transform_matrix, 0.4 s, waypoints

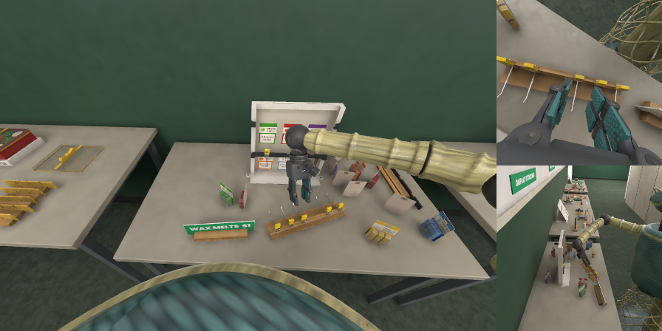R 572 106 118, -31 -34 -89, -74 67 0, 36. Base. Head 33 45. Camera 118 44 701, 59 39 -71, 55 -84 0
matrix: -0.594 -0.743 -0.308 0.572 -0.660 0.669 -0.341 0.106 0.460 0.000 -0.888 0.118; gripper: 0.036
base: 0.000 0.000 0.000
head: 0.581 0.783

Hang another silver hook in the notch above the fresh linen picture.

matrix: -0.547 -0.788 -0.283 0.554 -0.700 0.616 -0.362 0.082 0.460 0.000 -0.888 0.062
